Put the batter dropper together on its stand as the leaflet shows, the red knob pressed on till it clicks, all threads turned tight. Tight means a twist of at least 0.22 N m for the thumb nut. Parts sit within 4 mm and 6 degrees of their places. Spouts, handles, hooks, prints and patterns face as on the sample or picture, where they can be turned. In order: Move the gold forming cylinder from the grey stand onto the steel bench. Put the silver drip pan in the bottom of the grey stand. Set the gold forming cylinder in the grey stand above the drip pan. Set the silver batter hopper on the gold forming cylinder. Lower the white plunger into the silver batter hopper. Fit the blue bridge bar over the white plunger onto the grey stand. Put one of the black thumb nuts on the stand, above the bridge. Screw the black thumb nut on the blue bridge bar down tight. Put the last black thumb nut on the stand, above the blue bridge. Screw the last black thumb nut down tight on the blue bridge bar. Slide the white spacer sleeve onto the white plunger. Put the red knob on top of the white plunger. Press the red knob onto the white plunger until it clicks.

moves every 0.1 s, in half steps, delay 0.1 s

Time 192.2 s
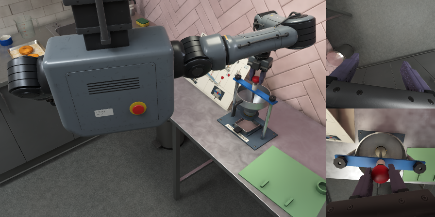C541 R600718543500600500577500436037e602621475 L384738586500600500401500483094e392691496

hold
hold
hold
hold
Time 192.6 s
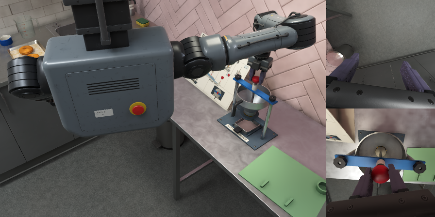C541 R600718543500600500577500436037e602620475 L383738586500600500401500483094e392692496

hold
R500500500
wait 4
R500500500500500500510
hold
hold
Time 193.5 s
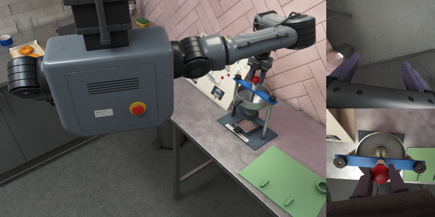C541 R600718543500600500577500436042e602620475 L383738586500600500401500483094e392692496

hold
R500494500
R500482500
R500472500
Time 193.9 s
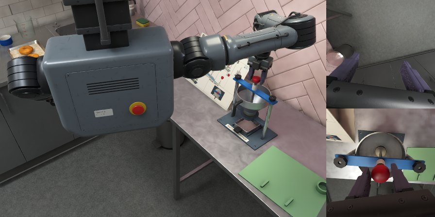C541 R600716543500600500577500436047e602620475 L383738586500600500401500483094e392692496

R500470500
R500476498
R500488500
R500496500
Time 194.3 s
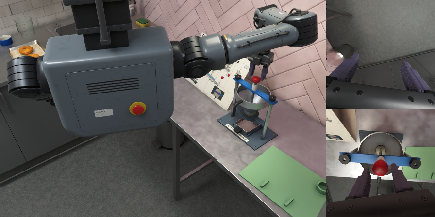C541 R600711543500600500577500436047e602617474 L383738586500600500401500483094e392692496

hold
R500500500500500498460
R500500500500500498460
R500500500500500500460
hold
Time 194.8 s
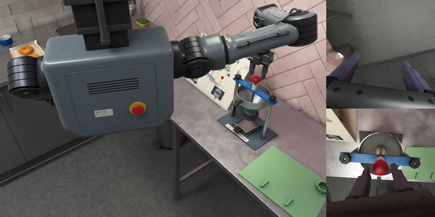C541 R600711543500600500577500436047e602617474 L383738586500600500401500483094e392692496

hold
R500500500500500500466
hold
hold
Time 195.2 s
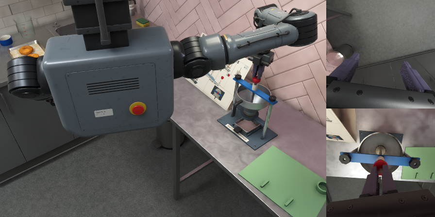C541 R600711543500600500577500436003e602617474 L383738586500600500401500483094e392692496

hold
hold
hold
hold
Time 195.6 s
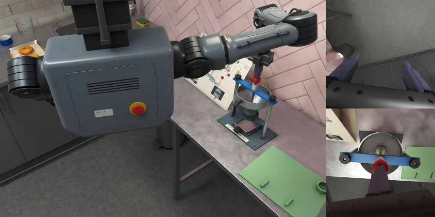C541 R600711543500600500577500436000e602617474 L383738586500600500401500483094e392692496

R500504500
R500506500
R500510500
R500512500
R500516500
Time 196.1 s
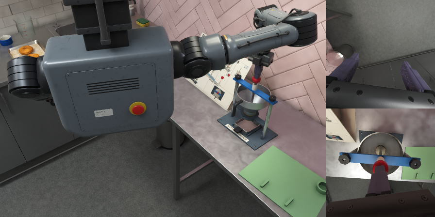C541 R600712543500600500577500436000e602617474 L383738586500600500401500483094e392692496

R500522500
R500526500
R500532498
R500534498
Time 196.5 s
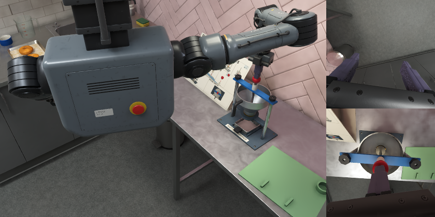C541 R600712543500600500577500436000e602618474 L384738586500600500401500483094e392691496

R500538498
hold
hold
R498514498
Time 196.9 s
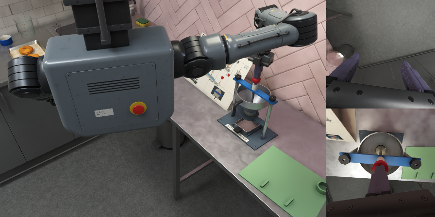C541 R600712543499600499577500436000e602618474 L384738586500600500401500483094e392692496

R496490494502500498540
R489454487502500498540e493450483
R480422478500500498540e488424473
R467424465500500500540
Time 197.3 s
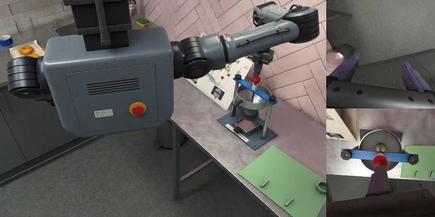C541 R598703540500600500577500436000e600609471 L383738586500600500401500483094e392692496

R455440454500500500540
R457458455500500500540
R465476463500500502527
R480490478
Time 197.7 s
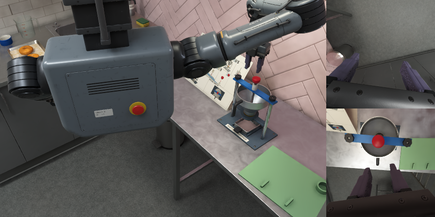C541 R589693531500600501577500436055e598598462 L383738586500600500401500483094e392692496

hold
hold
hold
hold
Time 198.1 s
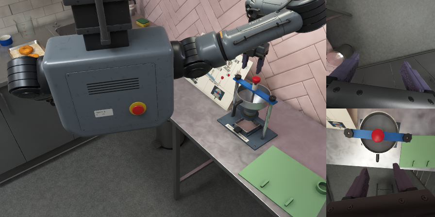C541 R588693530500600500577500436055e598598461 L383738586500600500401500483094e392692496

hold
hold
hold
hold
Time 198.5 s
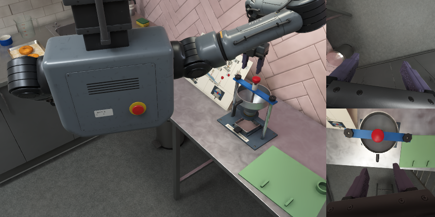C541 R588693530500600500577500436055e598598461 L383738586500600500401500483094e392692496

hold
hold
hold
hold
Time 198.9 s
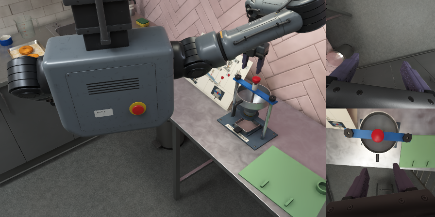C541 R588693530500600500577500436055e598598461 L383738586500600500401500483094e392692496

done
